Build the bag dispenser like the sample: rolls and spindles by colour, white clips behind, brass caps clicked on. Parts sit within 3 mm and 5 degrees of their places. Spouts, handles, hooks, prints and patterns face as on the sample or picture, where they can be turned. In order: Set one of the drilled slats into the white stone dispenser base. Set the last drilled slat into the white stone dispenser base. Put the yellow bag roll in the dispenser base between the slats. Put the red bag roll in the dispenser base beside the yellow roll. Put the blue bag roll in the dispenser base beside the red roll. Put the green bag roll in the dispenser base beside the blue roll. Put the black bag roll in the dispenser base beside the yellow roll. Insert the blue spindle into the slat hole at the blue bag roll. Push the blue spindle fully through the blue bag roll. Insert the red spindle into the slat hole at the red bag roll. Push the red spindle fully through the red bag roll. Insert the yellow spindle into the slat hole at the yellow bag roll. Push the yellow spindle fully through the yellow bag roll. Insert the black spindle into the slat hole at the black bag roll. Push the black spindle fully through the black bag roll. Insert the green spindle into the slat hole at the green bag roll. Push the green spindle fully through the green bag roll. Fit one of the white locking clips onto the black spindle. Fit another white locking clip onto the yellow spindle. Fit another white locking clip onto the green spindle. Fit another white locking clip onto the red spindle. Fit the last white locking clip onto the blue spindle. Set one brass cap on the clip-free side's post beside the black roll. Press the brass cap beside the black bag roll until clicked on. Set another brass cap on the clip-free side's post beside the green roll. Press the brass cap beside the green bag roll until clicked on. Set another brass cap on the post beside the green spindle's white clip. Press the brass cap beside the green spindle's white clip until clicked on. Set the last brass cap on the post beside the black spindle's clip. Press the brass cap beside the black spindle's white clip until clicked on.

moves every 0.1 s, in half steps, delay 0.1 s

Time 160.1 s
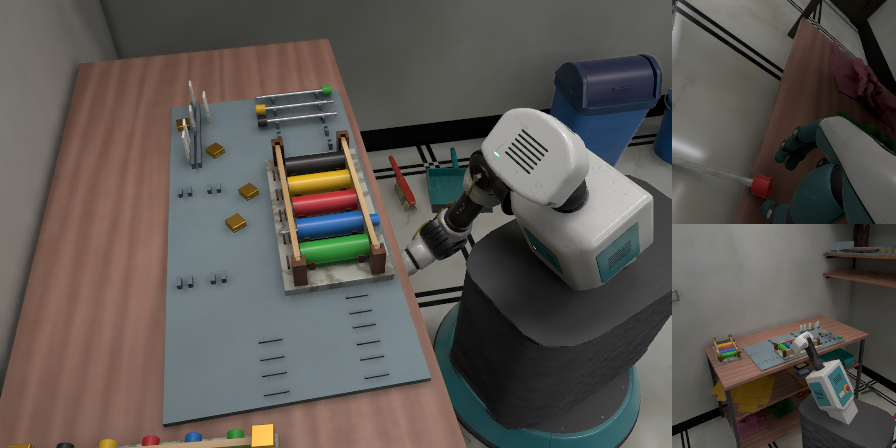C546 R509864461500600500504500400040t515519624i524575625m507574625r490540566l478539560e568770498

R502496501
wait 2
R503508500t500503500i500498500m500498500
R503520500t500510499i500495499m500495499r500500498l501500498
R504530498t500504500i500498500m500498500r501500500l501500500
R503530500t501511498i500494499m499494498r500500498l501500498
R503526500t500496501i500500501m500500501r500500501l500500501
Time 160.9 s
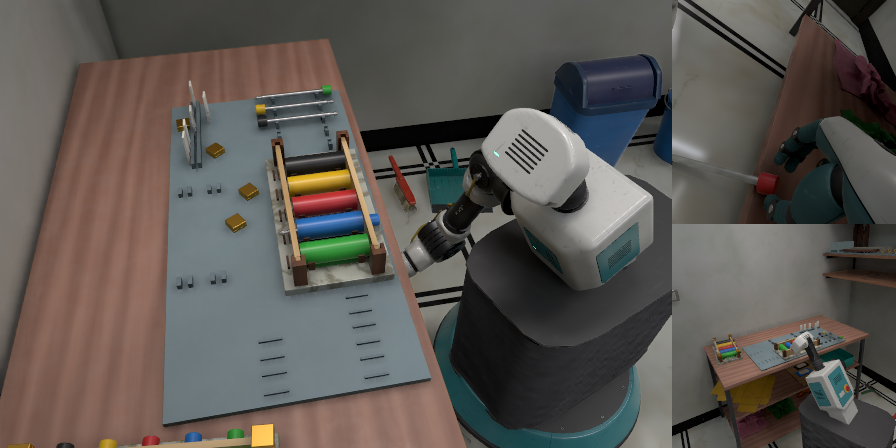C546 R510870461501600500504500400029t515527624i524571625m506570625r490540565l479539559e565770495

R501516498m500501501
R501506498
Rt500498500i500501500m500501500
hold
Rt500506500i500493500m500494500
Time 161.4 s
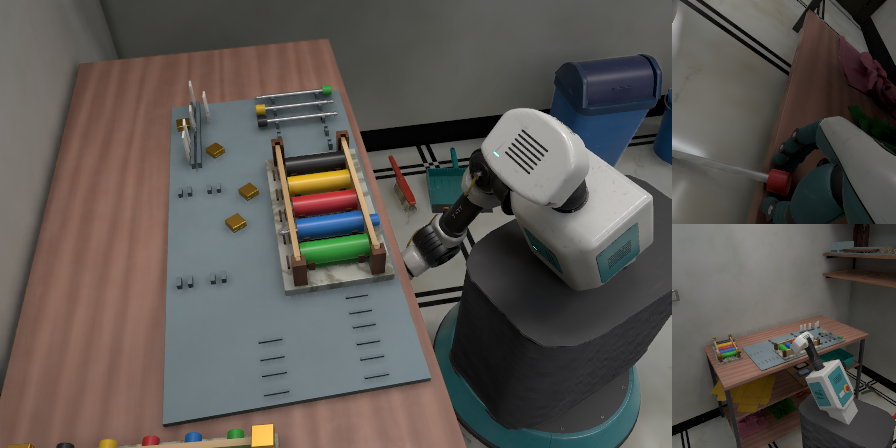C546 R510873461500600500504500400034t515523624i524571626m506571625r490540566l479539560e563770492

Rt500505500i500494500
Rt500505500i500493500m500494500
Rt500505500i500493500m500494500
Ri500493500m500494500
Rt500499500i500498499m500494500
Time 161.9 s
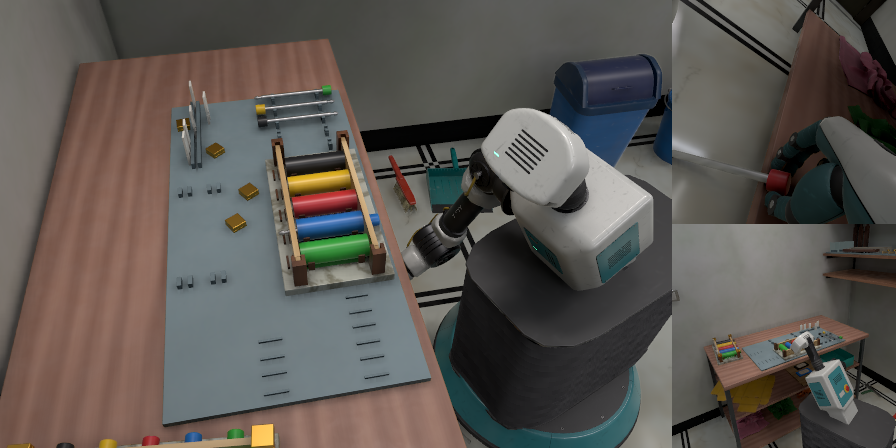C546 R510873461500600500504500400019t515528625i524563627m506562626r490540566l479539560e563770492

Rm500494500
Rt500508498i499494498m500498498
Rt501518495i499490498m500496497r500500498l500500498
Rt502521494i499489497m499495496r500500497l501500497
Ri498489497m499494497
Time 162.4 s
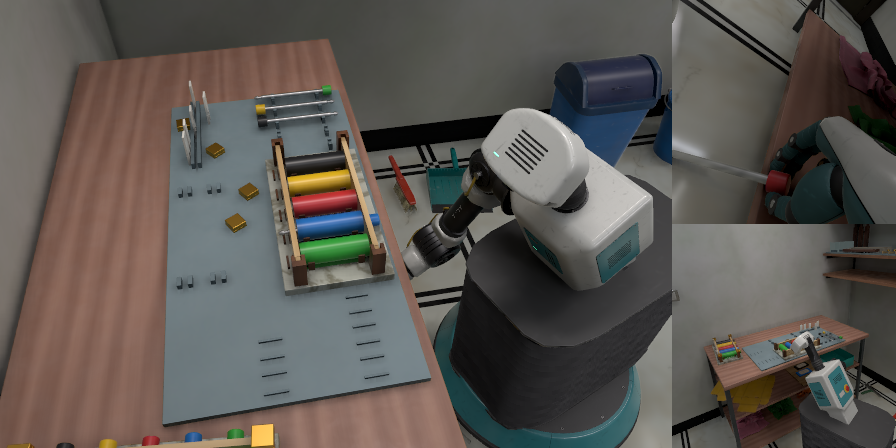C546 R510873461500600500504500400016t515529624i525561626m506559625r490540563l479539557e563770492

Rt502518495m499493497r500500497l501501497
Rr500500497
Rl500500498
Ri498488496r500500497l500500498
hold
Rm500493497r500501497l500501498
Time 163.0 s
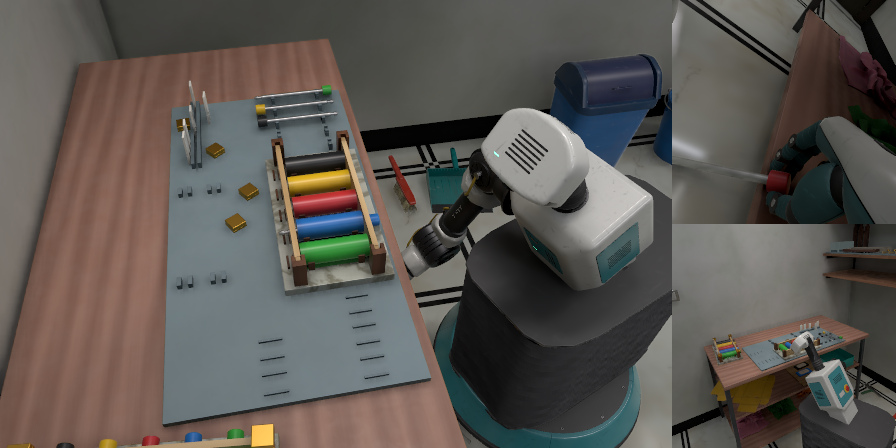C546 R510873461500600500504500400016t514529624i524561626m506559625r490540559l479540554e563770492

hold
hold
R502492501t503517495r499501499l500501498
R502486501
R502478501
R503474500r500502499
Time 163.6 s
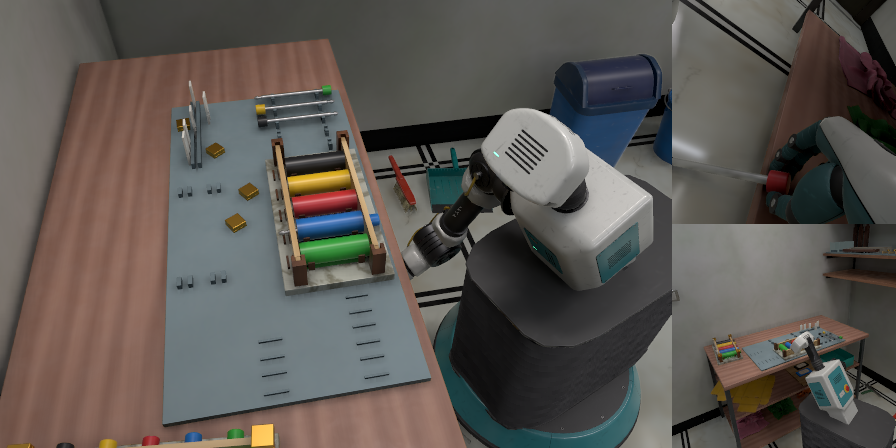C546 R510871461500600500504500400016t514529624i524561626m506559625r490542557l478542551e565770494

R503470500
R507470501t504519494i497487495
R508470499t504521494i497486495m500493497
R513472500t504523493i497485495m500493497
R513472500t504524492i497484494m500493497
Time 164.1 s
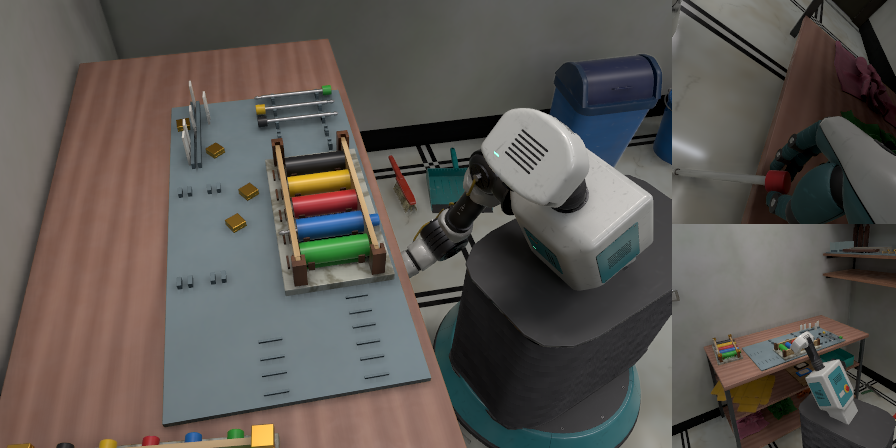C546 R511865461500600500504500400015t515530624i524561626m506558625r490543556l478542551e571770499

R511472502
R510476501
R510480501
R506486500
hold
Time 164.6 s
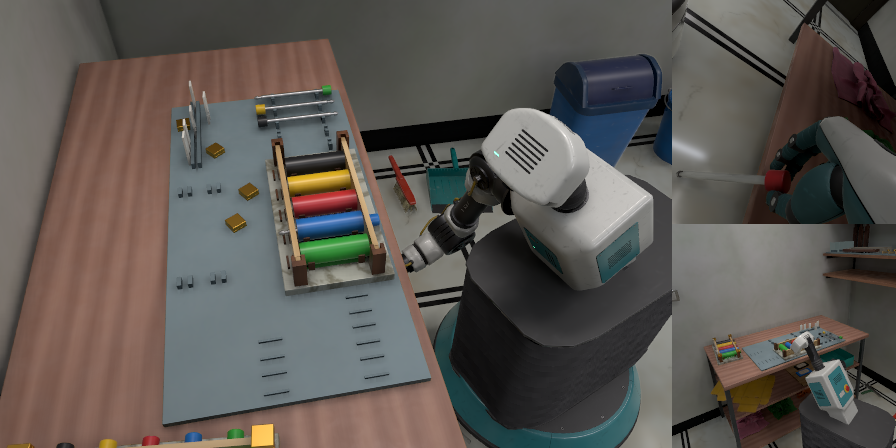C546 R514860461500600500504500400015t515530624i524561626m506558625r490543556l478542551e575770503

hold
hold
R507490501
R514482502
R523472504
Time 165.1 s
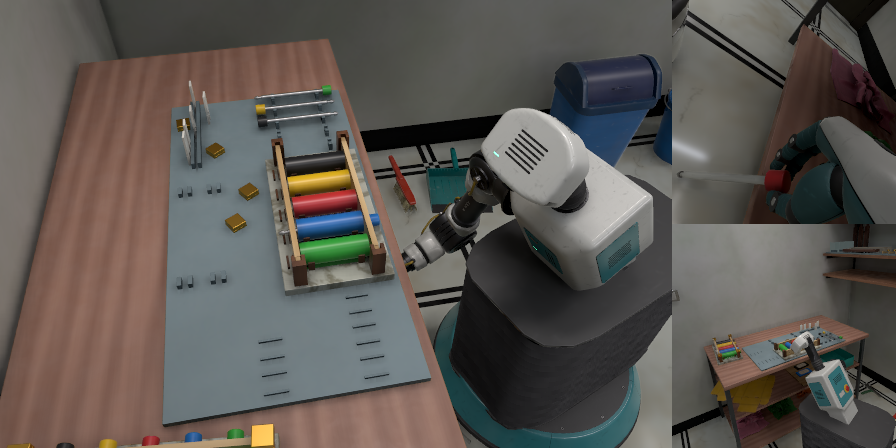C546 R515859461500600500504500400015t515530624i524561626m506558625r490543556l478542551e576769505

R530464505
R538462508t505523492i497482493
R542466510
R543470511500502500500
R545474512500506500500
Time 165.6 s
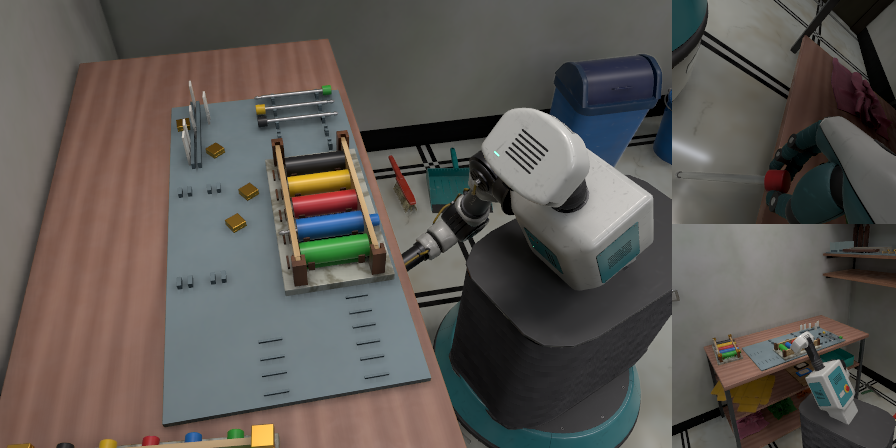C546 R524851463500600500503500400014t515530624i525561626m506558625r490543556l478542551e586766513

R545476512500506500500
R548478512500506500500
R548478512500506500500
R546480513500506500500
R535484512500504500500
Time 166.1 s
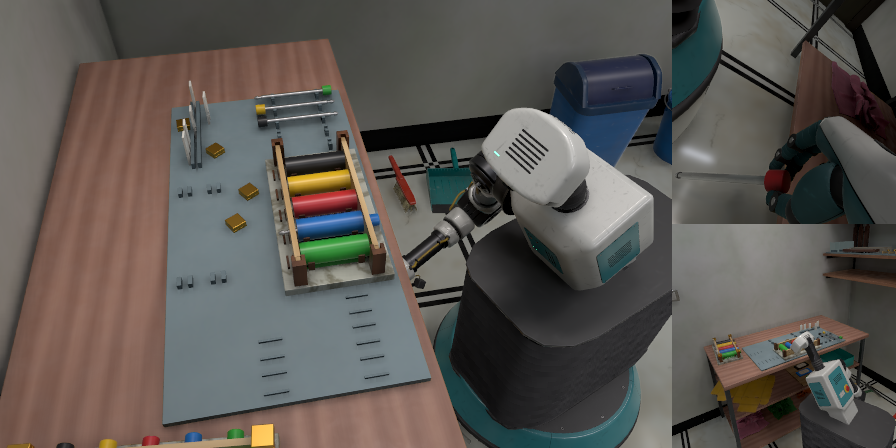C546 R536846467500600500497500400014t515530624i525561626m506558625r490543556l478542551e597761521

R525488508t505523492m499494498
R513492503
hold
hold
Rt506523492i496481492
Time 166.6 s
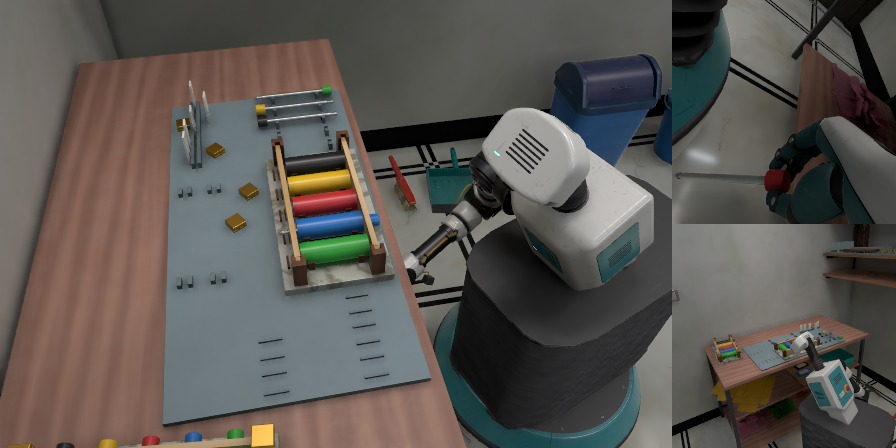C546 R539845468500600500497500400014t515530624i525561626m505558625r490543556l478542551e599759523

hold
hold
R498490499
R498480499e501488496
R497472497500500503500e502478494
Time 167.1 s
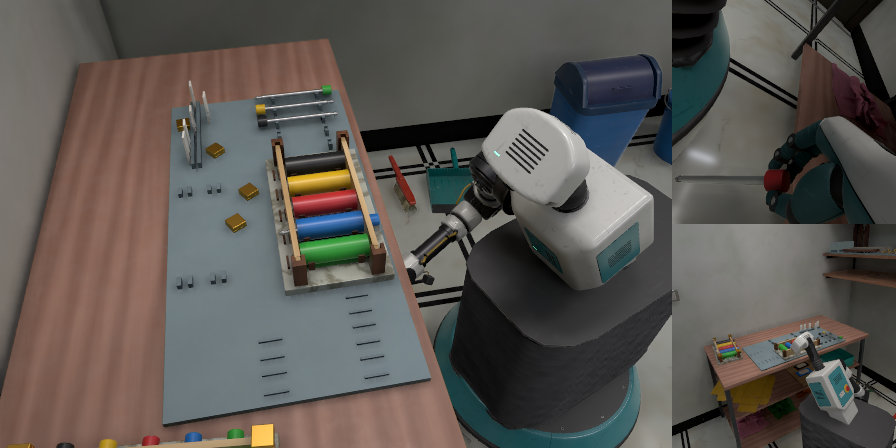C546 R538843467500600500497500400013t515530624i526561626m505557625r490543556l478542551e599758523

R498466499e503472490
R500464500i494480492m501496498e503468490
R498454499e501460490
R498448499500500500500e502456491
R501444498i496480492m500497499e504454495
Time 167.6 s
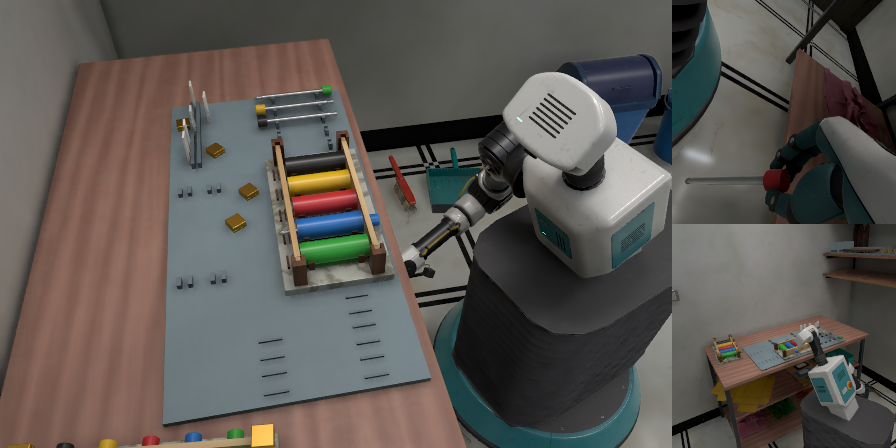C546 R537833467499600500497500400014t516530624i524561626m507556625r490543556l478542551e600749521

R501444498500500500500e503454497
R501448498e504456495
R500452500e502456494
R502454501e501456493
R500454500e501456493
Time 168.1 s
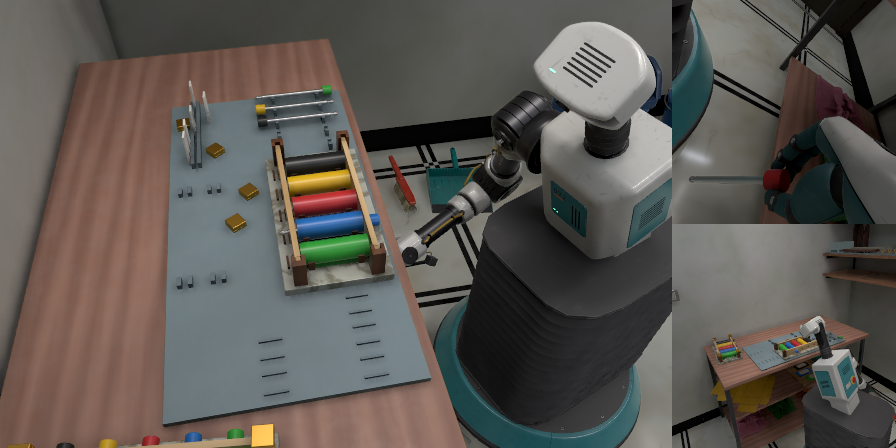C546 R537821467499600499497499400014t517530624i523561626m506556625r490543556l478542551e601738520

R500456500t503523492m500498499e502456491
R501454498e502456491
R503456500e502454491
R503454500e501454493
R502452501e501454496
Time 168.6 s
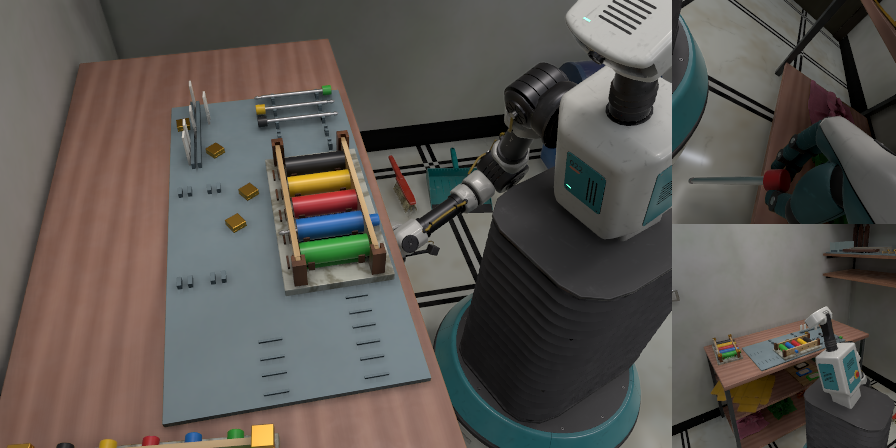C546 R537809467499600499497499400014t516530624i523561626m506557625r490543556l478542551e602727518

R500450500e501454496
R503454500e501456496
R501456498e501456496
R503456500e501456496
R502454501e501456496
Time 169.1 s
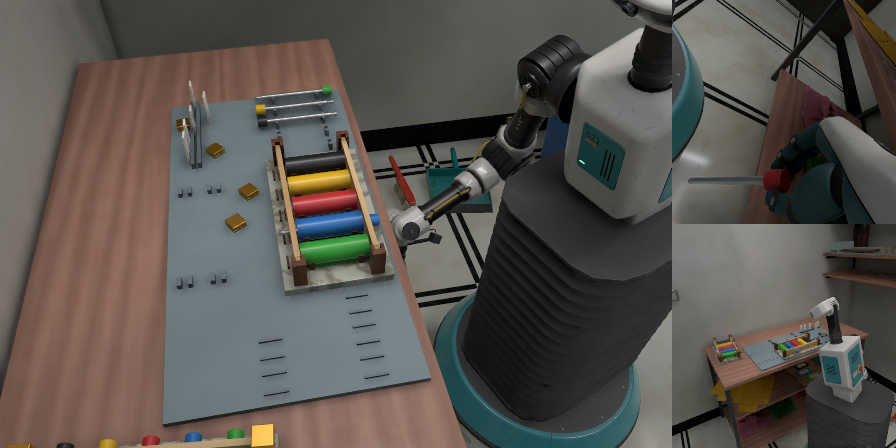C546 R537799467499600499497499400014t516530624i523561626m506557625r490543556l478542551e602716516

R502454501t503522492i498480492e501456496
R503456500e501456496
R501456498e500456494
R503454500e498454496
R502452501e500454497
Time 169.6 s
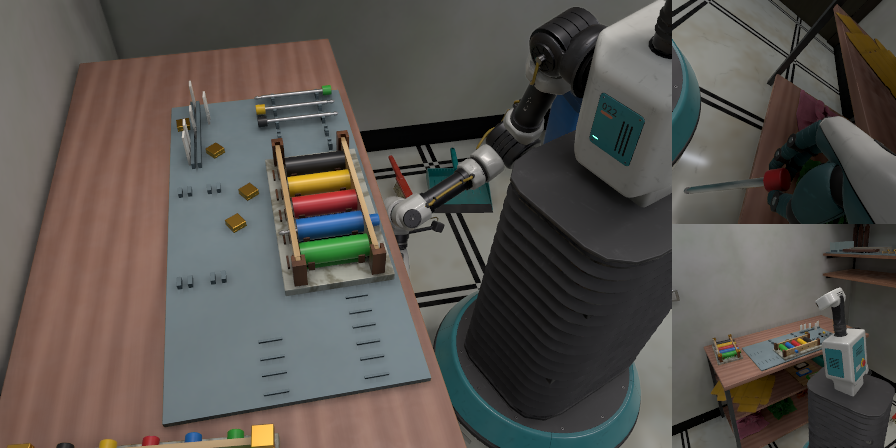C546 R538788467499600499497499400013t514531624i526561626m507558625r490543556l478542551e603704515

R502452501e500454497
R503456500e498454496
R501454498t507521493e498454496
R501450498e500454497
R501452498e498454499
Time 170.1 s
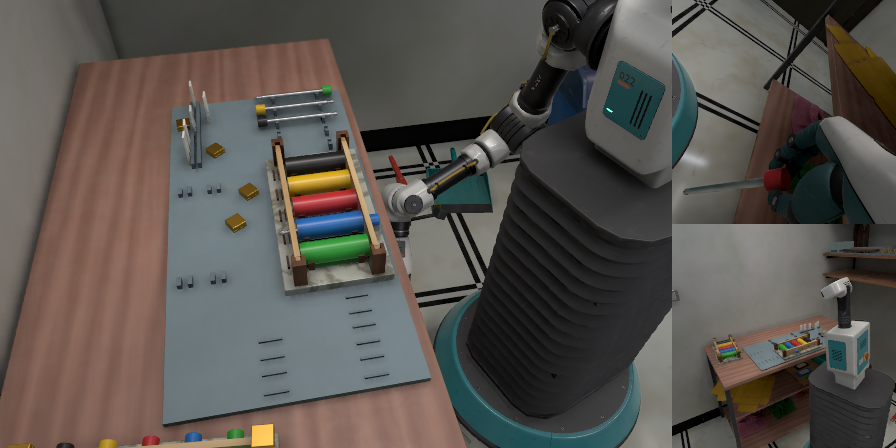C546 R538776467499600500497499400013t514531624i526561626m507558625r490543556l478542551e603693514

R503452500e500454497
R503454500e498454499
R502452501501500498500e498454499
R503454500e497456497
R501454498e498456499
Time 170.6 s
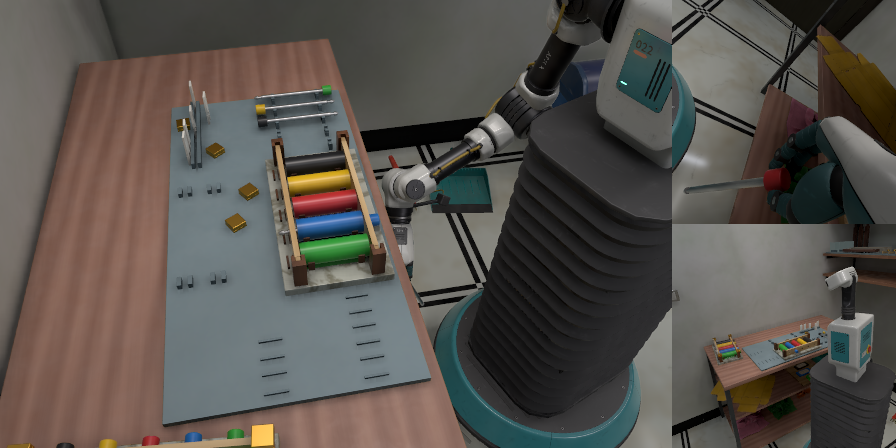C546 R538765467499600500497500400013t514531624i526561626m507558625r490543556l478542551e603682513

R501456498t508521493e498456499
R502456501e498456499
R502454501e500454500
R501454498e498454499
R501454498e498454499
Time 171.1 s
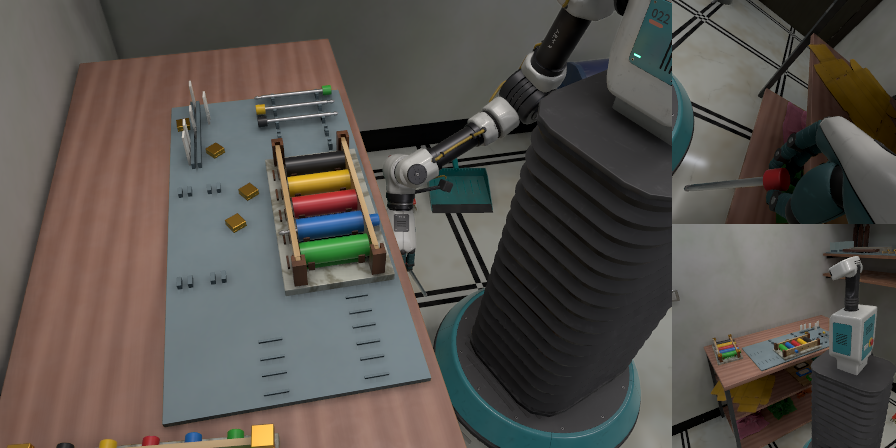C546 R539754467499600500497500400013t515531624i526561626m507557625r490543556l478542551e603670513

R501454498e498454499
R502458501e497454497
R503464500e494454495
R501470498e492462493
R501478498e495474496
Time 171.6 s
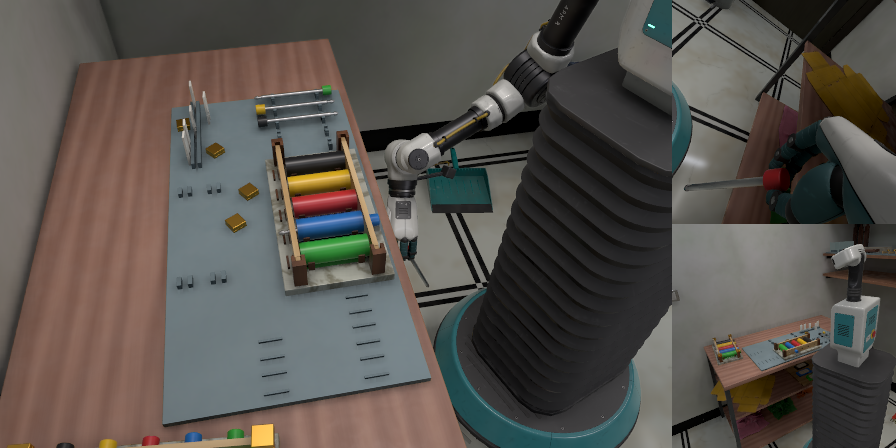C546 R539746468499600500497500400013t515531624i526561626m507557625r490543556l478542551e603659512

R501486498e497486500
hold
hold
hold
hold
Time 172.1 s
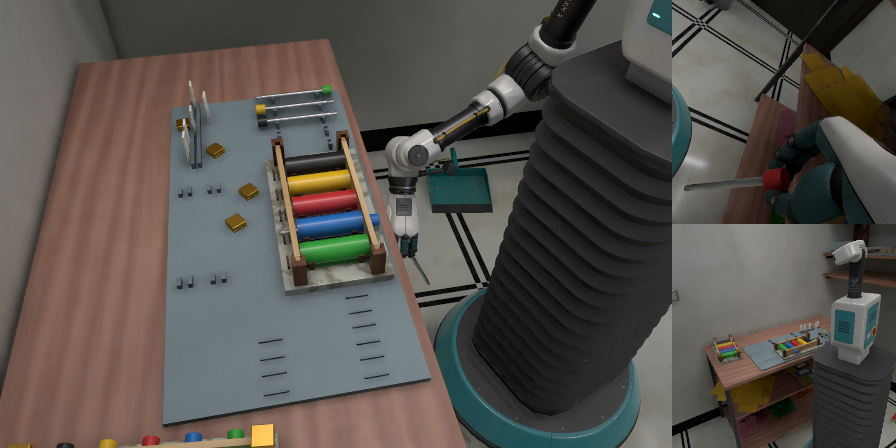C546 R539745468499600500497500400013t515531624i526561626m507557625r490543556l478542551e603658511

hold
R508480497498500499500
R518460494496498499500
R536436489494496498500
R549420486496496499500
R548406491498496499500
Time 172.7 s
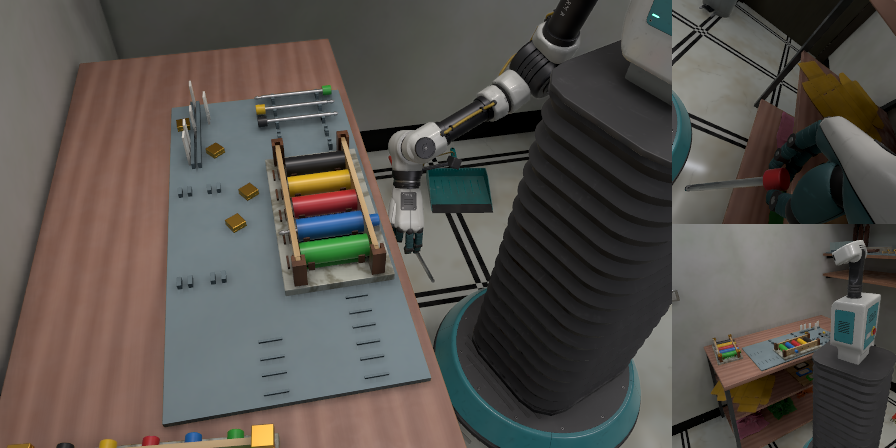C546 R545734466500600497499497400013t515531624i526561626m507557625r490543556l478542551e611657517

R534400497500496500500
R512394505501496498500
R495394509501496498500
R480394511501494496500
R471396512502492494500
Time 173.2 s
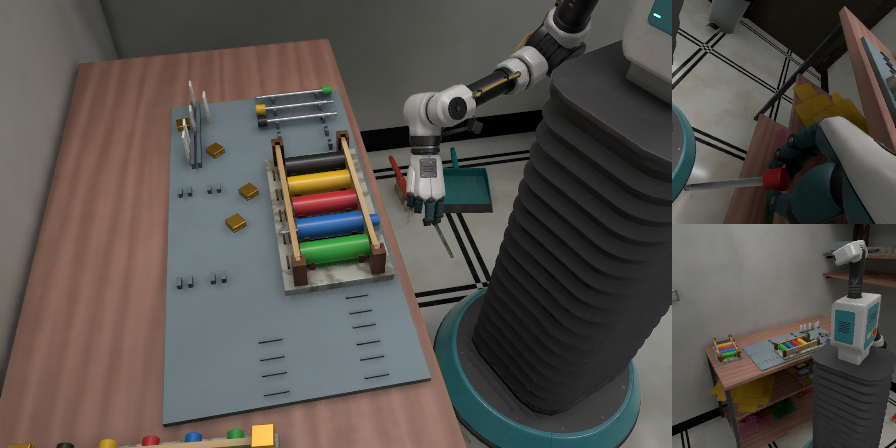C546 R548709467501600498503498400013t516531624i526561626m507557625r490543556l478542551e612651531

R465398513504490493500
R461398514504488493500
R457402519505488491500
R452406522508490491500
R448408527511492491500
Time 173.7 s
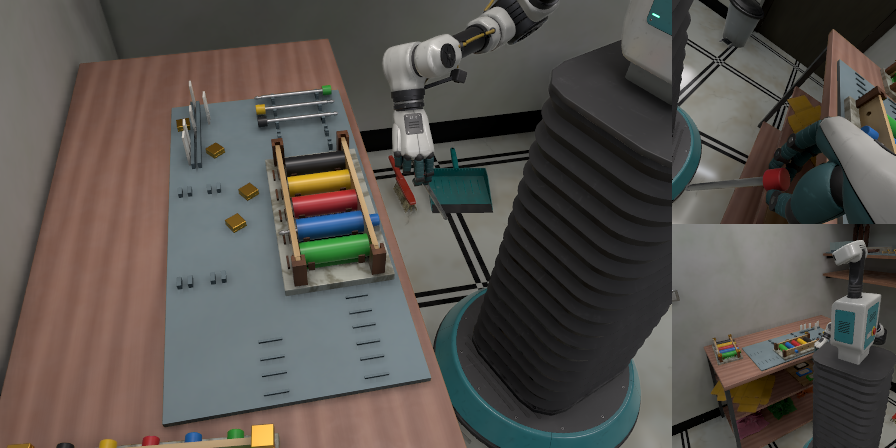C546 R538685473507600502512501401013t516531624i526561626m507557625r490543556l478542551e590637546

R447412528511494494500
R441416531511496496500
R439420532510498498500
R434422533508502499500
R432426534509502502500
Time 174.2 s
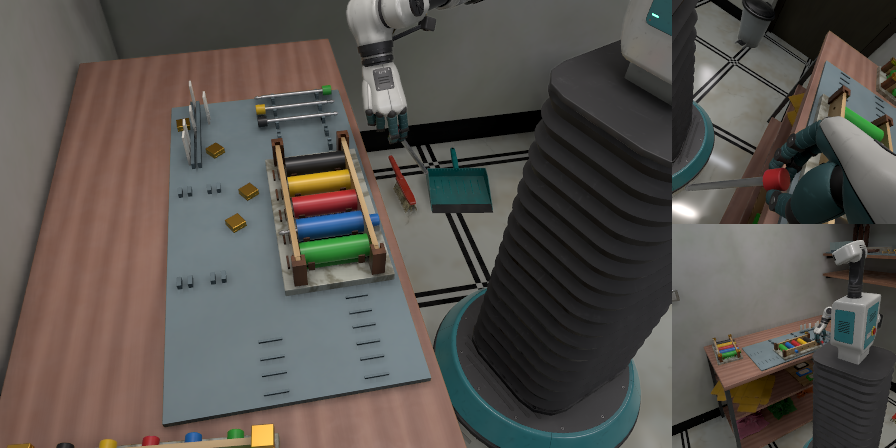C546 R525666480510599510515509402013t516531624i526561626m507557625r490543556l478542551e572620551

R428430535506504505500
R426436537505504507500
R424440540502506510500
R421448540499506510500
R417460542499504510500
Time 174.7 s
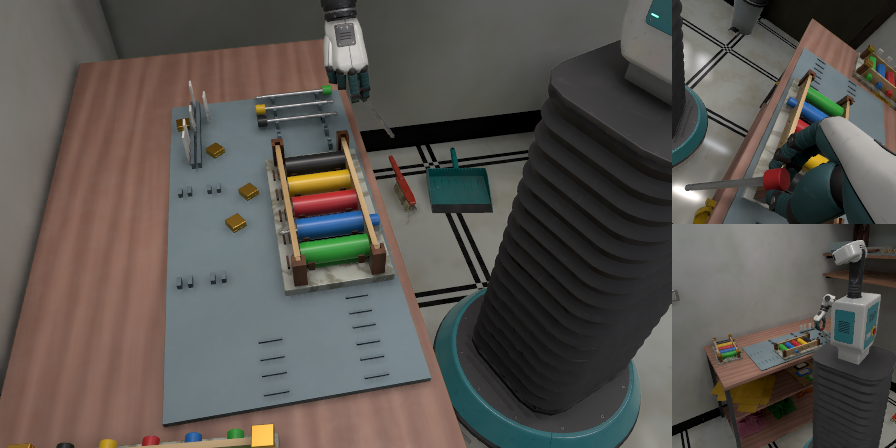C546 R504649492505599513510513401013t516531624i526561626m507557625r490543556l478542551e563613549

R414474539499504510500
R420498529501502508500
R432520518502500507500
R454528505503498503500
R474524499504496501500
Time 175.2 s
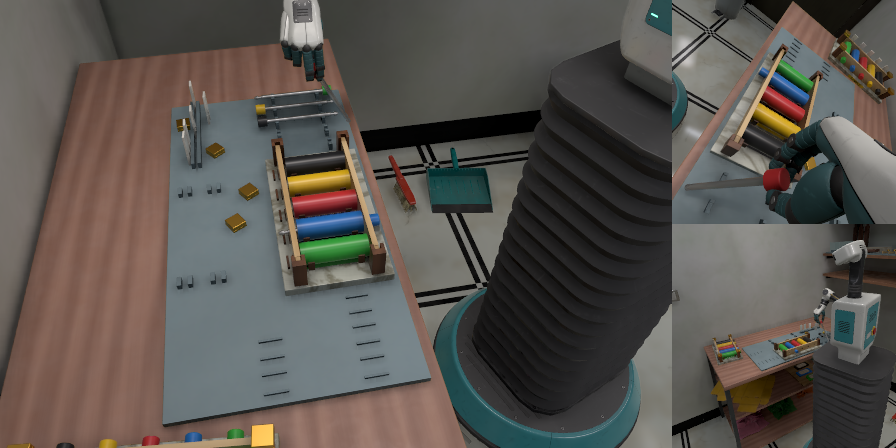C546 R486649499500599513508513401013t516531624i526561626m507557625r490543556l478542551e554619534

R491512495
R500502497
hold
hold
hold
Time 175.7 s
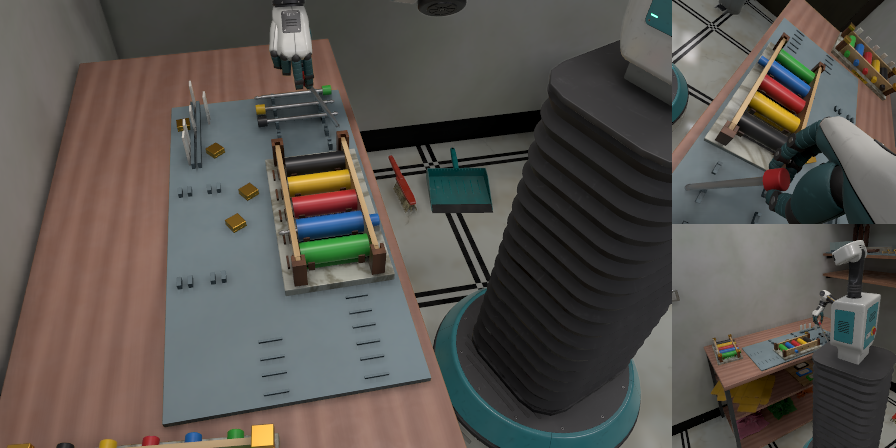C546 R483652498499599514509514401013t516531624i526561626m507557625r490543556l478542551e553621531

hold
R505496497
hold
hold
hold
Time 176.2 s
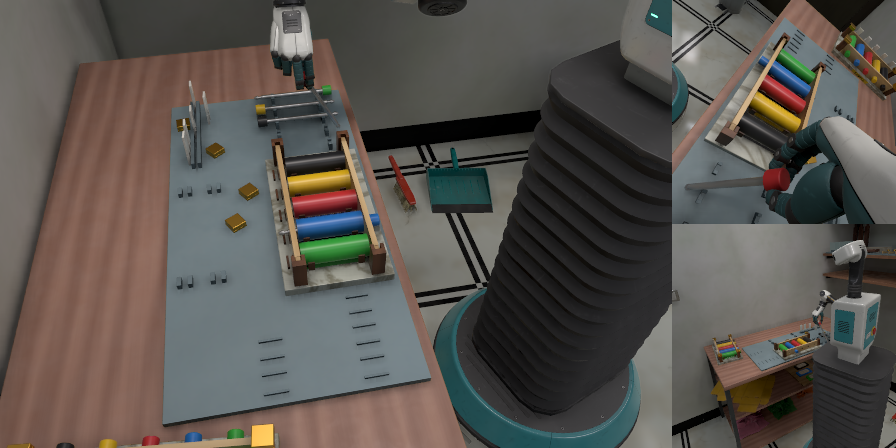C546 R483652498499599514509514401013t516531624i526561626m507557625r490543556l478542551e553621531

R509500502497500500500
R512506508
R500516513496500499500
R480524514494500500500
R461526511
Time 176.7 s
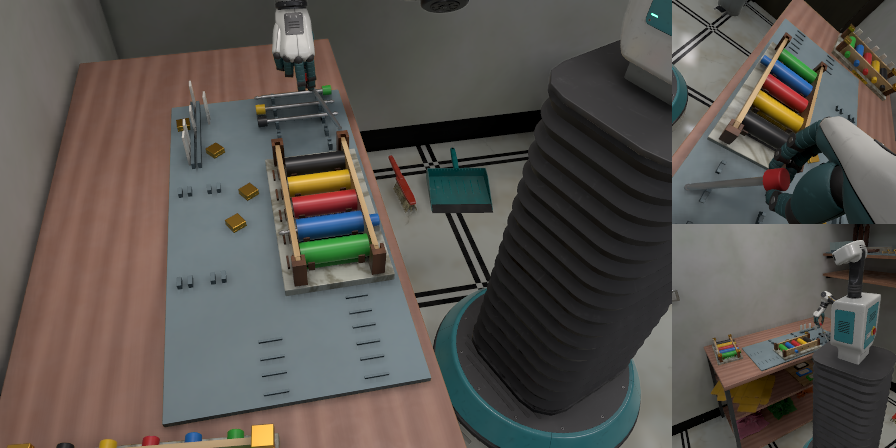C546 R483656501499599511509511401013t516531624i526561626m507557625r490543556l478542551e553621532

R454528508497502503500
R455528503498502506500
R458532503499504510500
R462536504500506513500
R466538503498506514500
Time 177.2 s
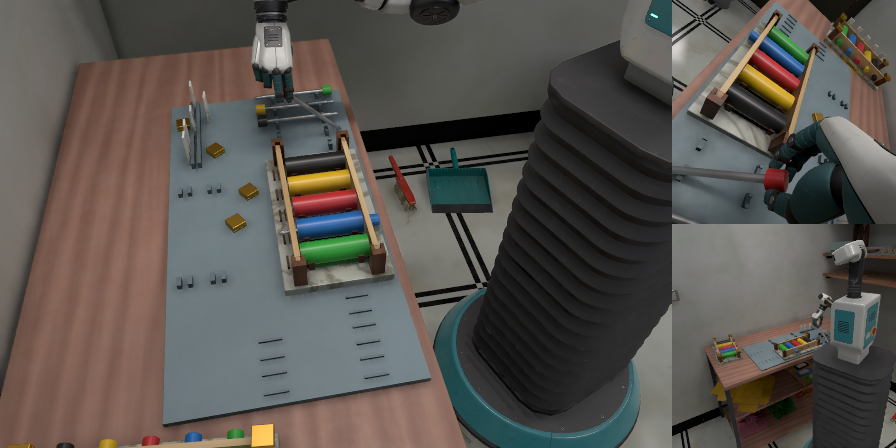C546 R471664502495599509506510401015t517530624i526561626m507558626r490543556l478542551e547621521

R469542502497506516500
R472542499497508516500
R477534502498506514500
R487522500498504511500t503519494i495482493m499490495
R496510499t498513495i498495499
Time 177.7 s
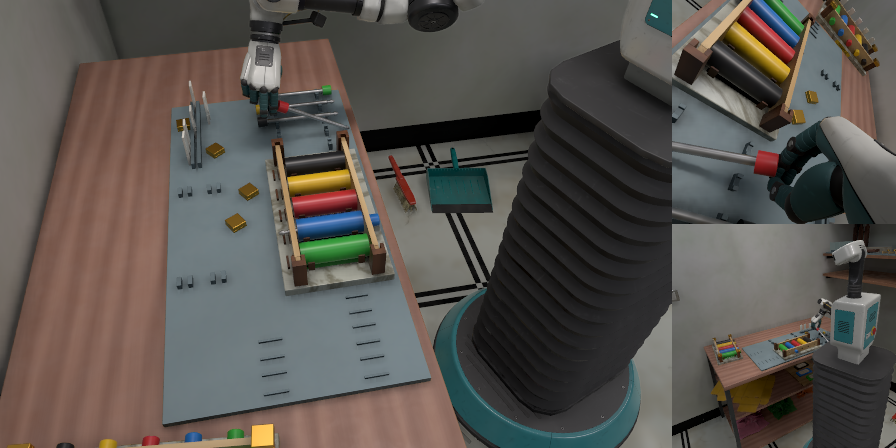C546 R463675503484598507499507400000t519542622i522551623m506551622r490543556l478542551e547622518

Rt495496503i501502502m500499502r500497510l501497509
Rt497497503i502500502m500502504
Rt498498502i502498501m500501503
Rt499503501i501497500m500499501
Rt500507498i499496499m500497499
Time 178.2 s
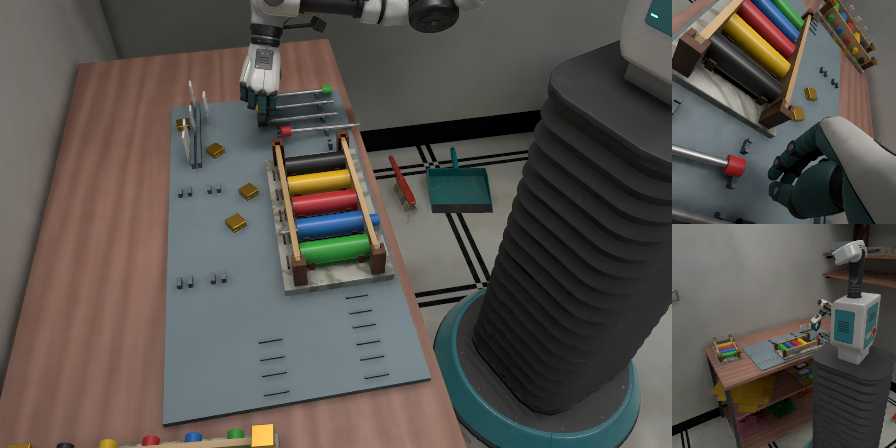C546 R463675502483598507499507400000t515540625i524551626m506551625r490540566l479539559e547622518

Rt501516494i498493497m500493496r500500497l500501498
Rt502521491i497490496m499490495l501500497
Rt501513495i498493497m499494497r500500498l501500498
R506496500500508500500t501509496i499496498m499497498r500500499
R510498501500522500500t500499499i500504500m500505500r500500501l500500501
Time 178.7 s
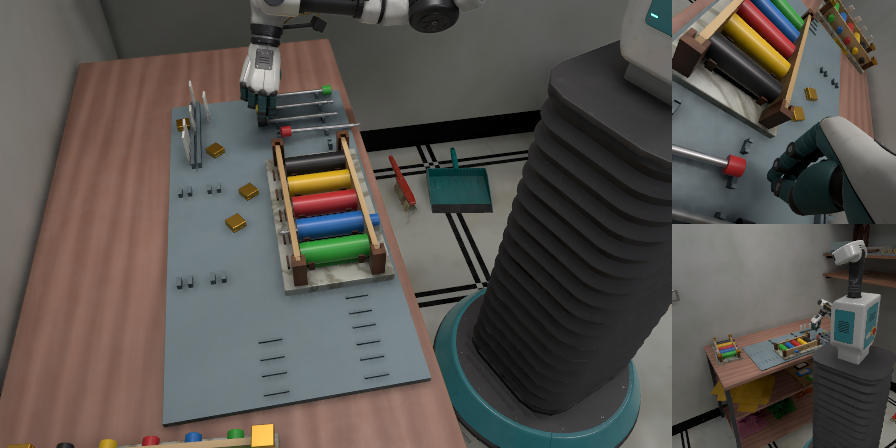C546 R463675503484598508496507400000t515543623i524551625m505550625r490540563l479539557e547622518

R516500500498542499500t500490500i501512501m501512500r500500502l500500502
R520500501497556497500t500487501i501512501m501512501
R524500502497566497500i500508500r500500502l500500502
R524500502497568497500t500495501
R523500501496570499500
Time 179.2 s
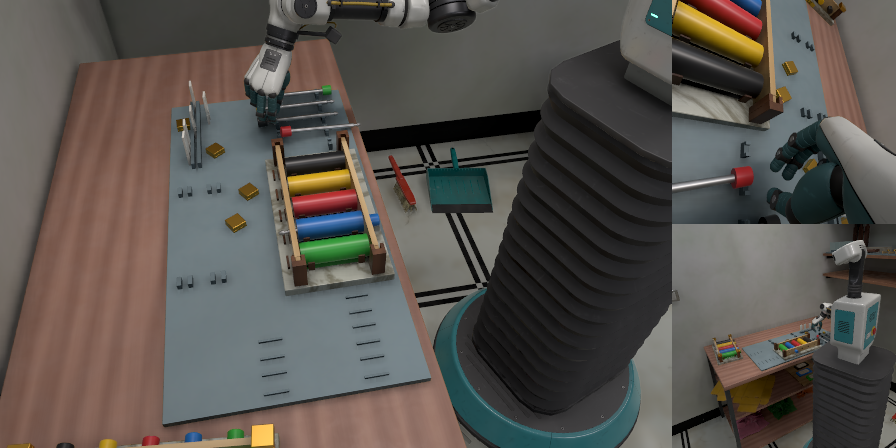C546 R468676504492599513448506415017t515531624i524562625m506562625r490540566l479539560e560630531

R521500500494570498500
R523502501494570498500
R521502503496570499500
R521502503496570499500
R523502501496570499500
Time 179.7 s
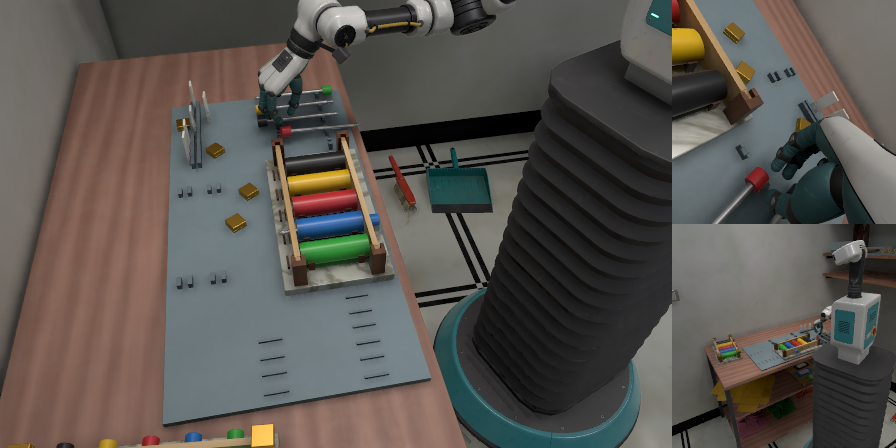C546 R473677504499599511411505454017t515531625i524563625m506563625r490540566l479539560e570635535

R524502502494570500500
R523504504496570502500
R523502504496570502500
R523502504497570500500
R521502503497570503500
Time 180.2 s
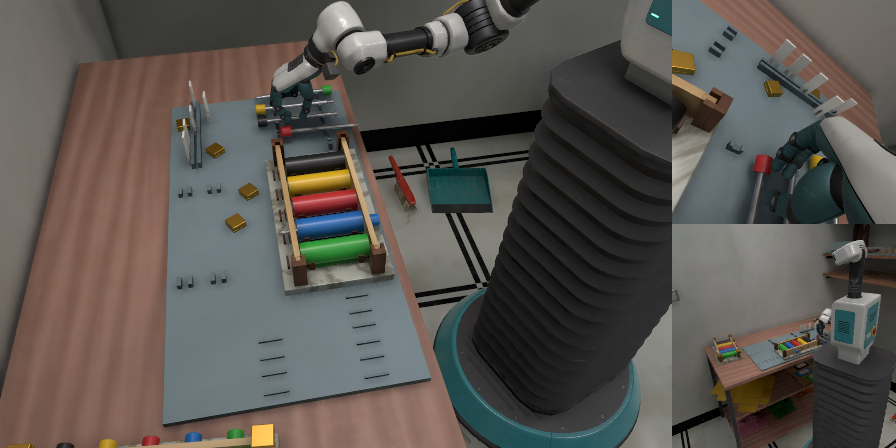C546 R479678505504600506401503513017t515531625i524563625m506563625r490540566l479539560e576643528

R521502503497570503500
R524502502497570503500
R524502502497570503500
R523504504497570503500
R523504504500570503500
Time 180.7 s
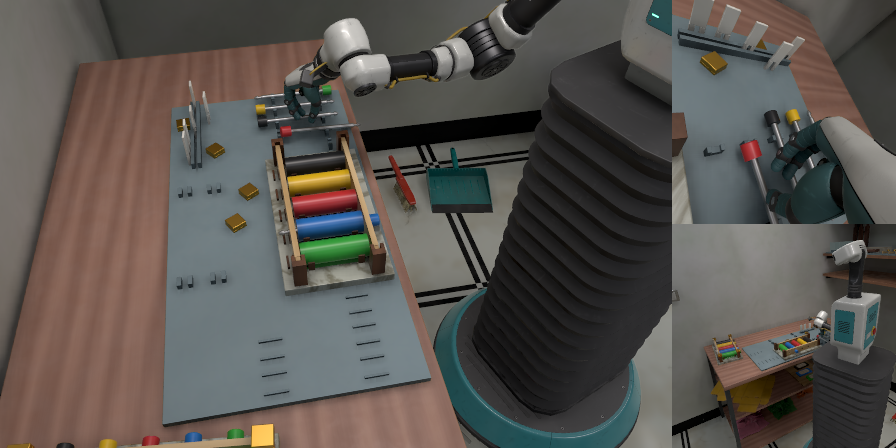C546 R484680506502600500431501572017t515531625i524563625m506563625r490540566l479539560e576649515

R521502503500566503500
R521500500500562503500
R517500502500550503500
R514500502500538503500
R510498501502522501500
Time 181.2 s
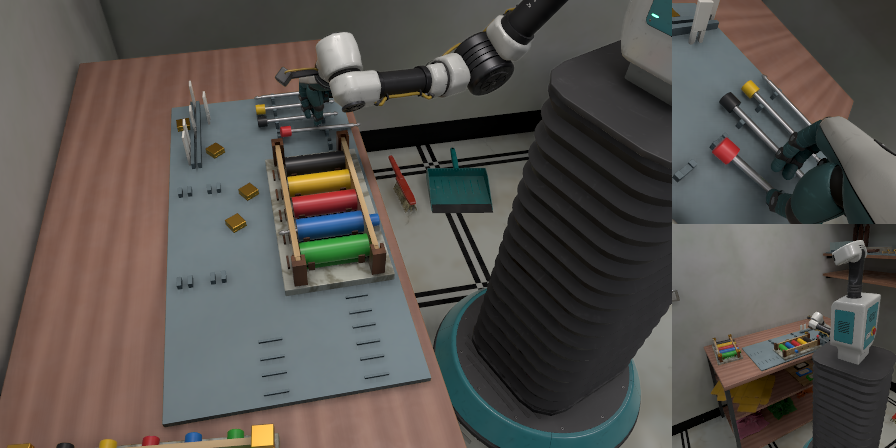C546 R488681507500600500466500594017t515531625i524563625m506563625r490540566l479539560e573649505

R506498500500510500500
hold
hold
hold
R502504501498500509500
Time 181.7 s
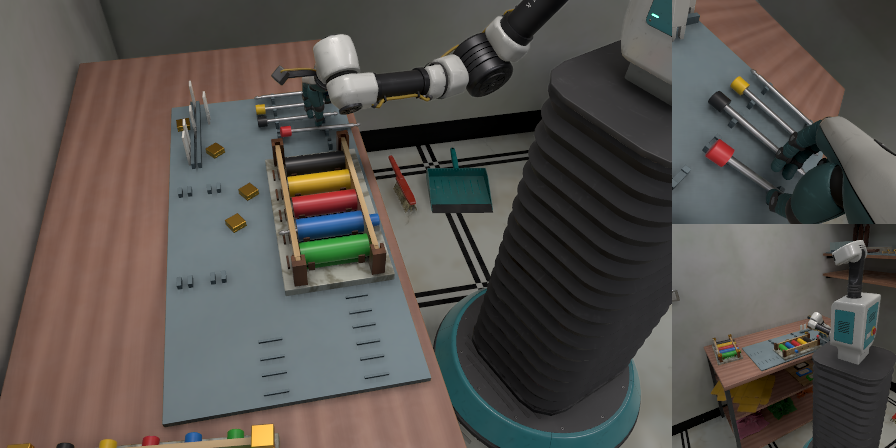C546 R489681507500600500471500596017t515531625i524563625m506563625r490540566l479539560e572649504

R503514503497500516500
R505526504496500517500
R503530503495500515500
R502526501
R501516498499500504500
